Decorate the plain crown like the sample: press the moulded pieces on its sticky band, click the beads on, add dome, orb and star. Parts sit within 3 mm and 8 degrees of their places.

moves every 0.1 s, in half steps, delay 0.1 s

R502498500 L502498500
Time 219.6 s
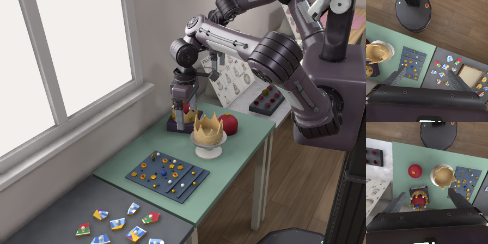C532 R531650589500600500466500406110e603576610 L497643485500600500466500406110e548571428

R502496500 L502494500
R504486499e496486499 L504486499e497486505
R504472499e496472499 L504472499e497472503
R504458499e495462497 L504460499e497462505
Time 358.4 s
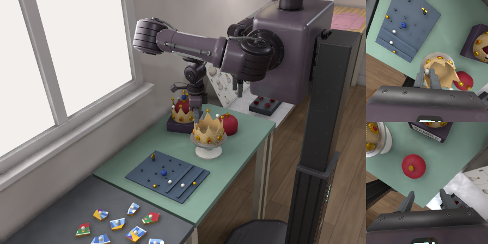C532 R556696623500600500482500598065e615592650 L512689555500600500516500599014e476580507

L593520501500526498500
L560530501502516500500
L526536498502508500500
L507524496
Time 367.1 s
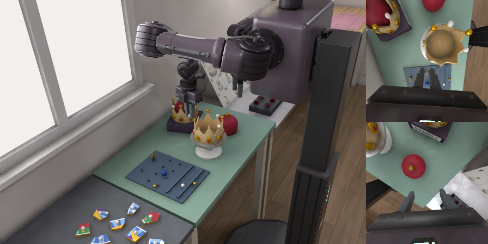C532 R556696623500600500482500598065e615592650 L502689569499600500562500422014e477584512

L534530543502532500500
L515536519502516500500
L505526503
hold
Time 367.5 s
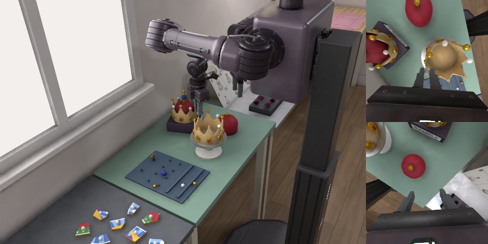C532 R556696623500600500482500598065e615592650 L508697578499600500543500410014e481588520

hold
hold
L500502498
L497504497
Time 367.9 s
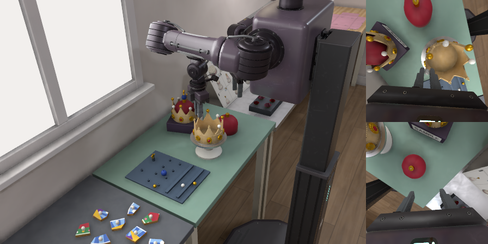C532 R556696623500600500482500598065e615592650 L508697577499600500544501410014e481589520

L497508497
L499508496
hold
L501500498
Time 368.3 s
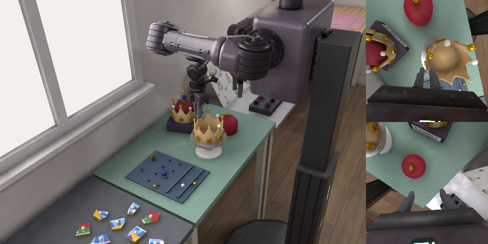C532 R556696623500600500482500598065e615592650 L508698577499600500544500410014e481590520

hold
hold
L500502498
L500506498
hold
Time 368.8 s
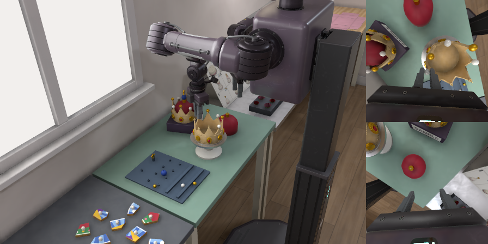C532 R556696623500600500482500598065e615592650 L508699578499600500544500410014e481590521

L501502496
hold
hold
L501502496500500500510
L501502496500500500507
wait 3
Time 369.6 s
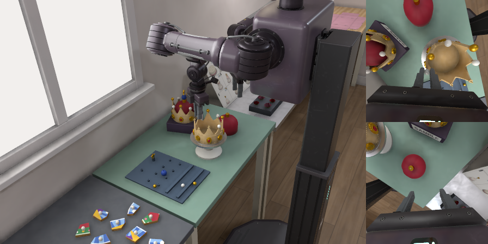C532 R556696623500600500482500598065e615592650 L508699577499600500544501410018e481590521

hold
hold
hold
L499472496500498500503
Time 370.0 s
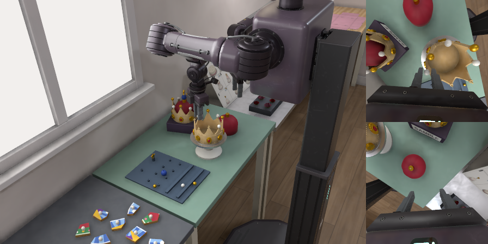C532 R556696623500600500482500598065e615592650 L508700577499600500544501410021e481590521

L496446491500494500500
L485440475500478500500
L472450455500456500500
L460470438502440500500
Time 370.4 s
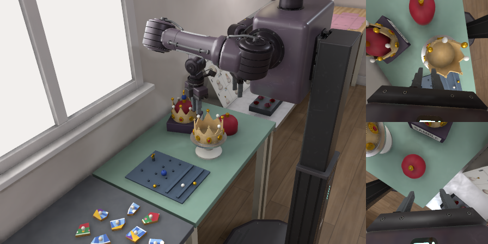C532 R556696623500600500482500598065e615592650 L505688573499600500559501419024e477584512

L453488427502430500500
L452500425500424498500e477506423
L454508431500422498500
L457514435500422500500
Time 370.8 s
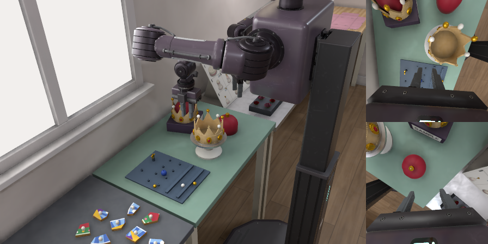C532 R556696623500600500482500598065e615592650 L494688557500600501593500464024e472586494

L461518436498422500500
L462520439500422500500
L461524442500422500500
L463528441500420500500
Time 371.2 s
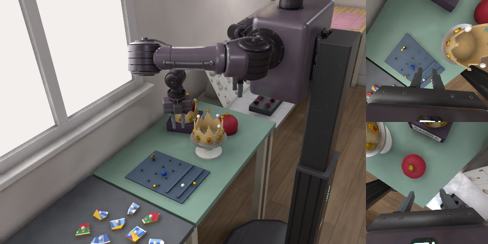C532 R556696623500600500482500598065e615592650 L485692544500600500597500523024e470591479

L463532443500420500500e504520451
L466534447500422500500
L466534449500422500500
L466538447500420500500
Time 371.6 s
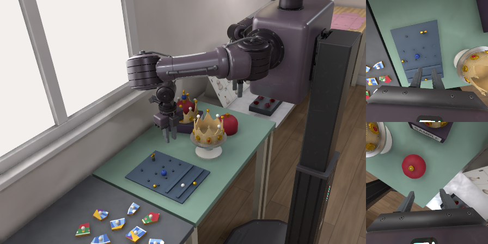C532 R556696623500600500482500598065e615592650 L477700532500600500566500575024e472596467

L466542449500420500500
L466546447500422500500
L466548447500424500500
L466554447500424500500e509520479
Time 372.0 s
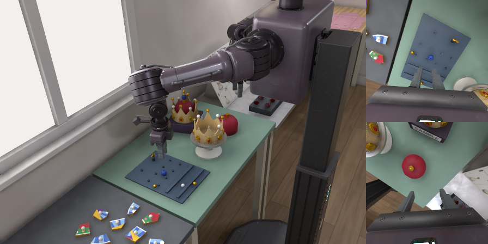C532 R556696623500600500482500598065e615592650 L468712519501600500504500600024e475601458

L466560449500426500500
L470562454500436502500
L476560463500448502500
L486554479500468500500
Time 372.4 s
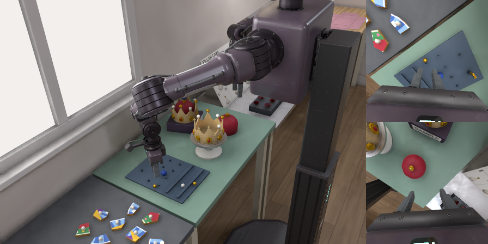C532 R556696623500600500482500598065e615592650 L461726510500600500459500591024e477607455

L498544492500488500500
L501524498
hold
L502498500500500500500
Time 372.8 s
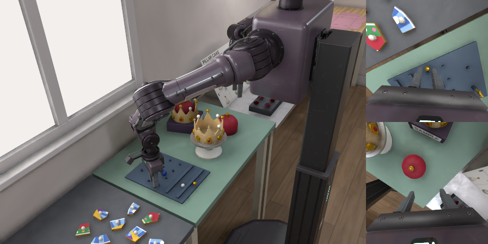C532 R556696623500600500482500598065e615592650 L461731509500600500457500590024e477610457

hold
L502500500
L502514501500500502500
L500526502
L500524500
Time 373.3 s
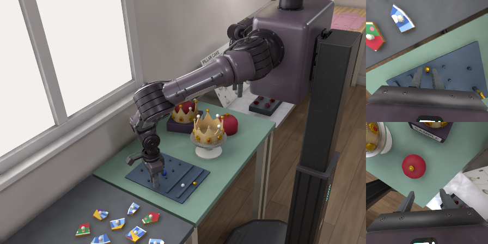C532 R556696623500600500482500598065e615592650 L461734510500600500457500590024e477612458

L501516498
L502506500
hold
L502498500500500500497
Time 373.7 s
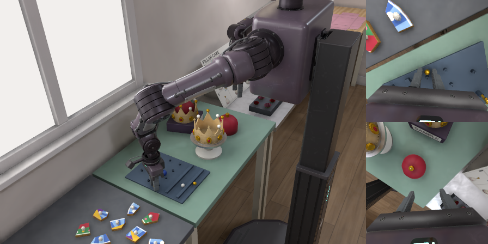C532 R556696623500600500482500598065e615592650 L461736510500600500457500590024e477613459

hold
hold
hold
L502500500500500500497
hold
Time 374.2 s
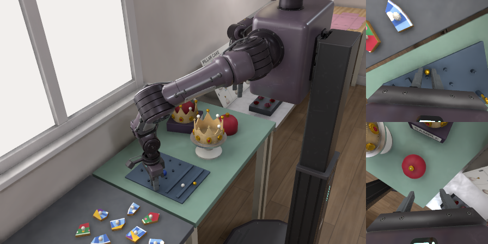C532 R556696623500600500482500598065e615592650 L461736510500600500457500590019e477613459

L501498498500500500497
L501498498
L502498500500500500497
hold
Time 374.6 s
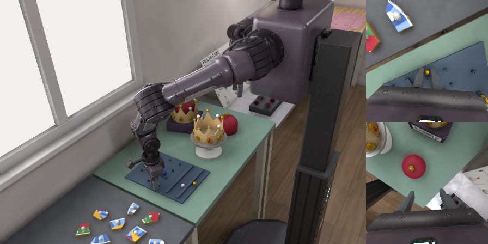C532 R556696623500600500482500598065e615592650 L461736510500600500457500590015e477613459

L502498500500500500497
hold
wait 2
L509472502500504502497
L518444508500512502500
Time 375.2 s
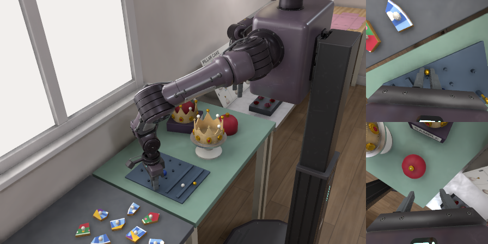C532 R556696623500600500482500598065e615592650 L462734510500600500458500591014e477612458

L538426519500526500500e495462489
L561420530500538498500
L574420541500548500500
L578424548498554500500
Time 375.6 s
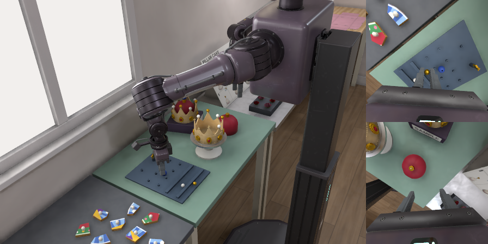C532 R556696623500600500482500598065e615592650 L474717517499600501484499599014e476604455

L580432554498558500500
L581438558500560498500
L583442560500562498500e481480571
L584446563500562500500e483482587
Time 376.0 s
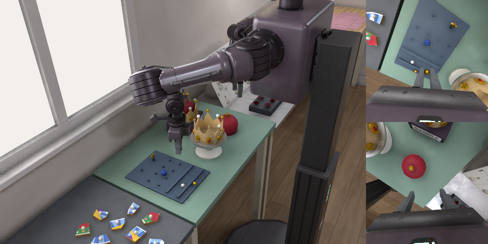C532 R556696623500600500482500598065e615592650 L491703529500600500530500596014e472600466

L585450567500558500500e485482597
L583452568500554498500
L581458566498548499500e502474615
L575466561500540500500e512464613
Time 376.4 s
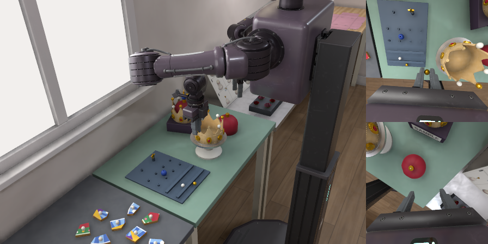C532 R556696623500600500482500598065e615592650 L511691547500600499569501572014e471595490

L557488545500528500500e515482585
L536506528500516500500e510502549
L517508510
hold
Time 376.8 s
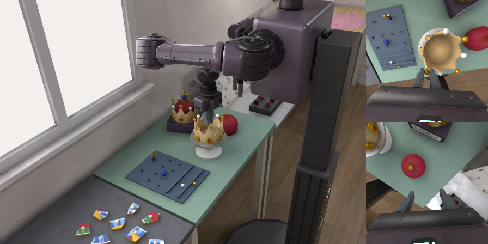C532 R556696623500600500482500598065e615592650 L518692552499600499576501565014e473593503

hold
hold
L500502498
L500506498
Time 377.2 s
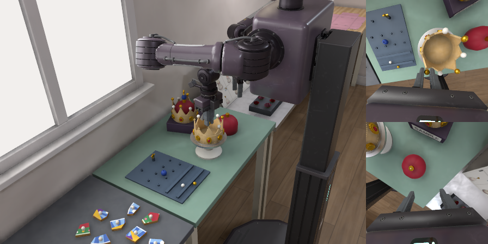C532 R556696623500600500482500598065e615592650 L518692552499600499576501565014e473594503

L499508496
L499508496502500500500
L499506496
hold
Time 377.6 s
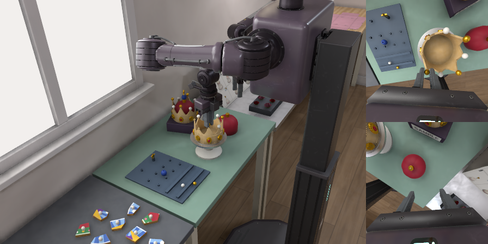C532 R556696623500600500482500598065e615592650 L518694552500600500576500565014e473595502

hold
hold
L501502498
L501506498
hold
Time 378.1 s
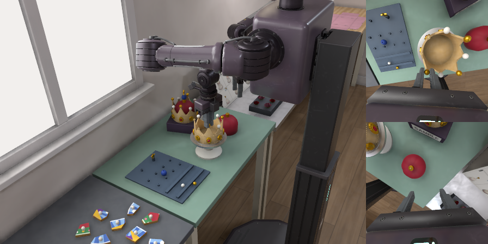C532 R556696623500600500482500598065e615592650 L518695552500600500576500565014e473595502

hold
L500502498500500500510
L500502498500500500508
hold
hold
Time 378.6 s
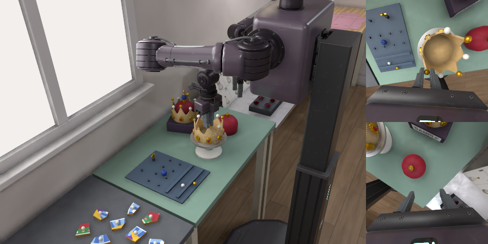C532 R556696623500600500482500598065e615592650 L518695552500600500576500565024e473596502

hold
hold
hold
hold
L501474496
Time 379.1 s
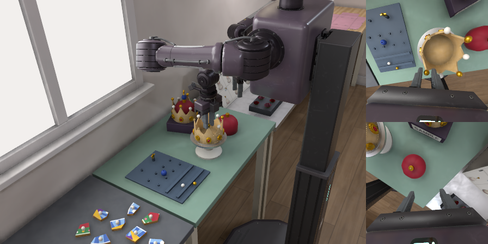C532 R556696623500600500482500598065e615592650 L518694552500600500576500565022e473596502

L497454488500498500500
L486474460500494500500
L476510428500492500500
L470542415500488500500
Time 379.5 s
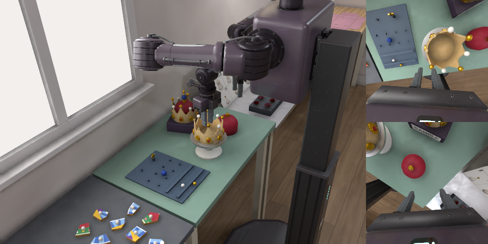C532 R557696623500600500482500598065e615592650 L515691544500600500574500568022e471593492

L468562413500486500500
L469572417500484500500e502530417
L472574420500484500500e507526420
L475578424500484500500e513538414
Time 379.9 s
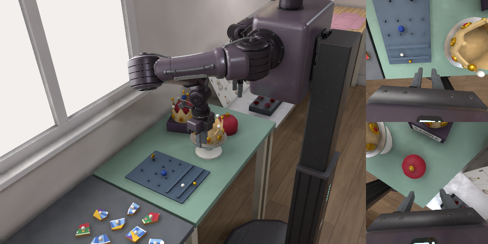C532 R556696623500600500482500598065e615592650 L508706526500600500565500576022e471600473

L476580428500486500500e521548412
L478580436500488500500e525546426
L481576447502490501500e526540446
L488564470502494501500e515530478
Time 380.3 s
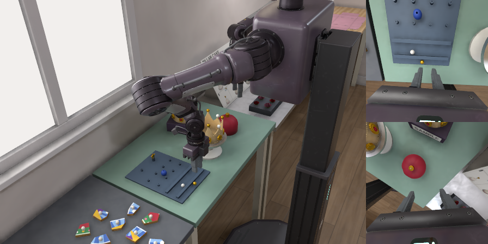C532 R556696623500600500482500598065e615592650 L503724512500600500558500582022e476609457

L497548488500498500500
L501524498
L502506500
hold
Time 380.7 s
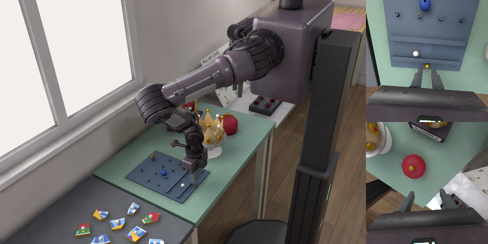C532 R556696623500600500482500598065e615592650 L502731510500600500557500582022e477613458

hold
L500514500
L498528500502498501500
L500526500
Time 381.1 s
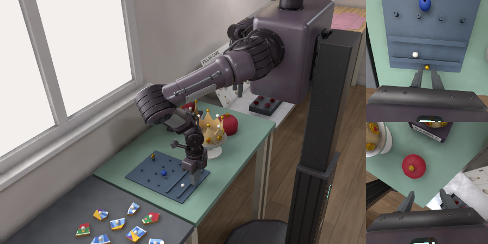C532 R556696623500600500482500598065e615592650 L502734511500600500556500583022e477614459

L501518498
hold
hold
L502498500
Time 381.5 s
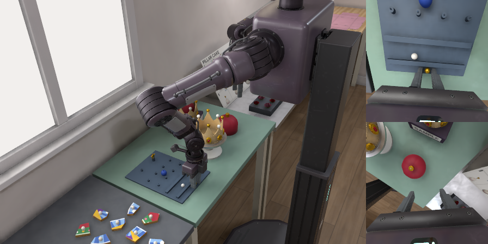C532 R556696623500600500482500598065e615592650 L502736511500600501556500583022e477615459

L502500500500500500497
hold
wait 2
L500498500500500500497
hold
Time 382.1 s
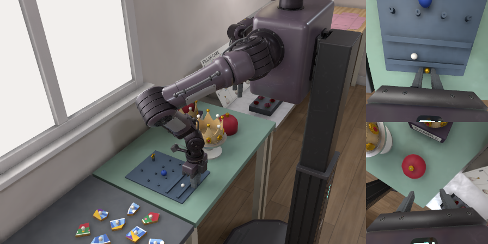C532 R556696623500600500482500598065e615592650 L502736511500600501556500583016e477616459

L501498498500500500497
L501500498
L501500498500500500497
hold
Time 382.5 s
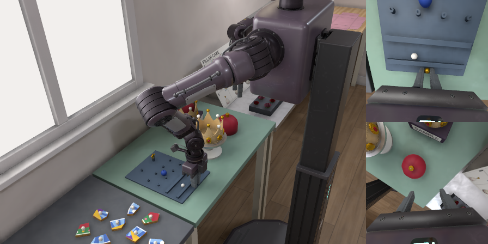C532 R556696623500600500482500598065e615592650 L502736511500600500556500583014e477615459

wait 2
L499474504500506500500
L495446512500514500497
L488428528500530500500
L484422543500548500500
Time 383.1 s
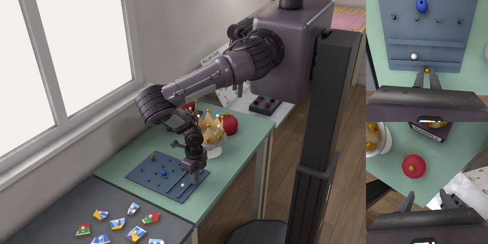C532 R556696623500600500482500598065e615592650 L500726514500600501566499575014e476611458

L484420558498560500500
L488424567498566500500e476458562
L494432574500570500500
L500438574500570500500
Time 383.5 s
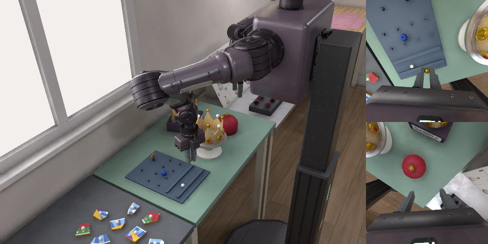C532 R556696623500600500482500598065e615592650 L497711526500600500591500541014e472602470

L507442577500570500500
L510446580500570500500
L513448585500570500500
L518450586500568500500e506466591
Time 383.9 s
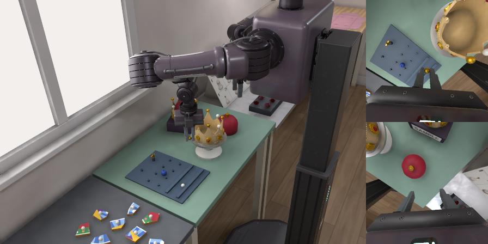C532 R556696623500600500482500598065e615592650 L499698547500600500598500481014e471595487

L518456586500560500500e514468589
L516464580500548500500e519476582
L515484558500532500500e514492556
L509504535502518500500e512502538
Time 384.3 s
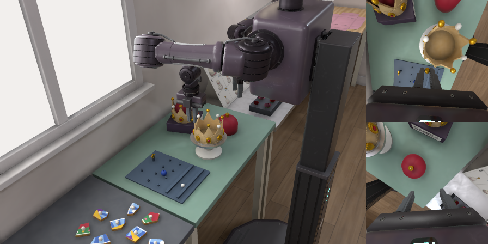C532 R556696623500600500482500598065e616592650 L502690563500600500585500448014e474590504

L503512512
L500502502
hold
hold
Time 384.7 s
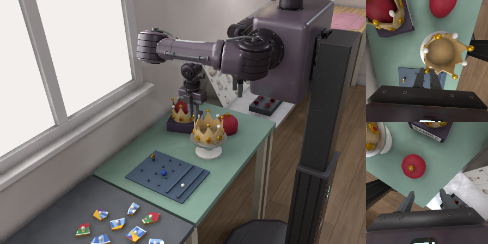C532 R556696623500600500482500598065e615592650 L503692566501600500583500444014e474590506

L501504498
L500508498
L500510498
L500508498
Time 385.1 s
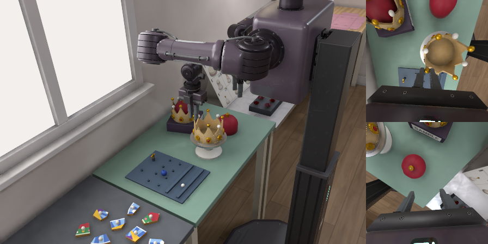C532 R556696623500600500482500598065e615592650 L503693567500600500583500444014e474591506

L501504496
hold
hold
hold
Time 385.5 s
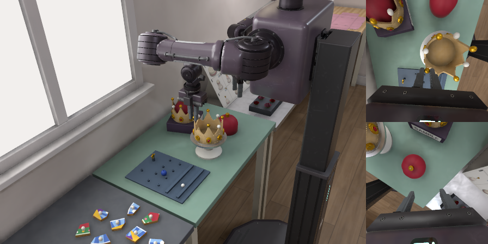C532 R556696623500600500482500598065e615592650 L503694566500600500583500444014e474592506

L500502498
L500506498
hold
hold
L501502498500500502510
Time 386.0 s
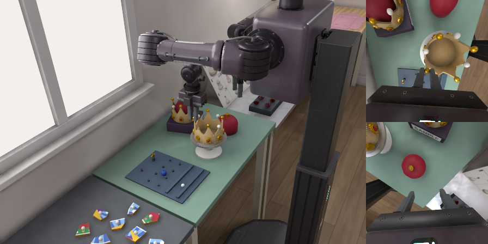C532 R556696623500600500482500598065e615592650 L503695566500600500583500444014e474592507

L501502498500500502508
hold
hold
hold
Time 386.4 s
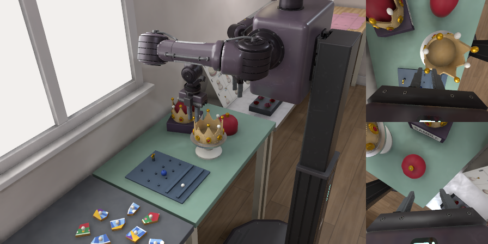C532 R556696623500600500482500598065e615592650 L503695566500600500583500444024e475592507

hold
hold
hold
L493488481500494500500
L486484462500484500500
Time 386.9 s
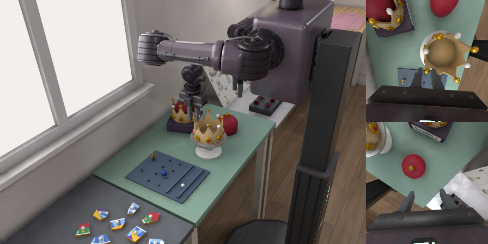C532 R556696623500600500482500598065e615592650 L502694564500600500585500447022e474592505

L476500438500468500500
L471522419500452498500
L469534411500438500500
L469538411500432500500
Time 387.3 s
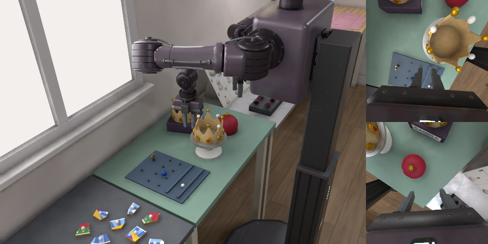C532 R556696623500600500482500598065e615592650 L495699547500600500599500484022e471595489

L473540416500430500500
L476542420500428500500e503520421
L480544420500428500500
L482548420500428500500
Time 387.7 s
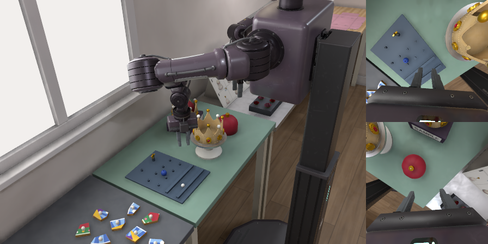C532 R556696623500600500482500598065e616592650 L490707532500600500595500532022e471600471

L488556420500428500500
L493562423500430500500
L499564430500440500500
L505564439500450502500
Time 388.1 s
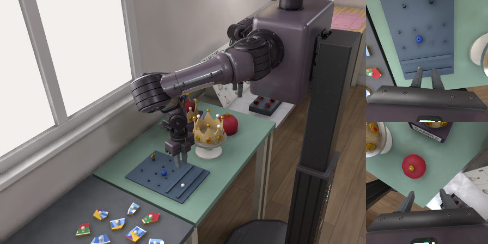C532 R556696623500600500482500598065e615592650 L489721515501600500566500575022e476606456

L506556459500464502500
L505542478500480500500
L502522491500492500500
hold
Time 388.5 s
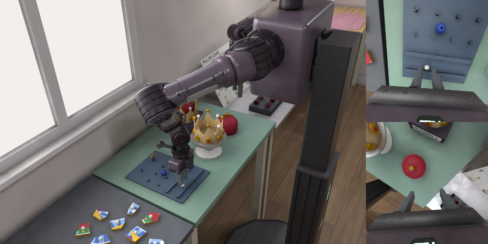C532 R556696623500600500482500598065e615592650 L489730509500600500551500586022e478610454

hold
hold
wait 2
L500500502
Le495496512
